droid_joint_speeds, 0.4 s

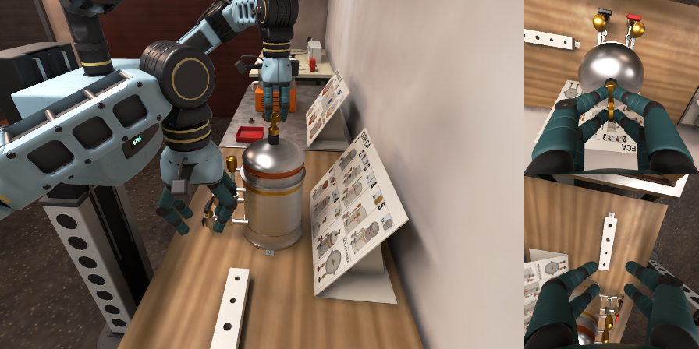R joints 133 78 -106 121 -69 107 36, 360 -315 330, 0 0 -100, -99 -16 0, 36, tips 19 -26 131, 19 26 131, -19 26 131, -19 -26 131. L joints 126 14 -102 79 -56 95 160, 457 18 374, 0 0 -100, -14 99 0, 1, tips 19 7 130, 19 -10 130, -19 -9 130, -19 8 131. Torso joints 652. Base. Camera 492 -646 634, -9 83 -55, 100 10 -2

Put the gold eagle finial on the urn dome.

[0.00, 0.00, 0.00, 0.00, 0.00, 0.00, 0.00, 0.68, 0.000, 0.000, 0.000, 0.000, 0.000, 0.000, 0.000, 0.000, 0.000, 0.000, 0.000, 0.000, -0.18, -0.01, 0.24, -0.03, -0.19, 0.14, -1.65, 1.00, 0.000, 0.000, 0.000, 0.000, 0.000, 0.000, 0.000, 0.000, 0.000, 0.000, 0.000, 0.000, 0.000, 0.000, 0.000, 0.000]
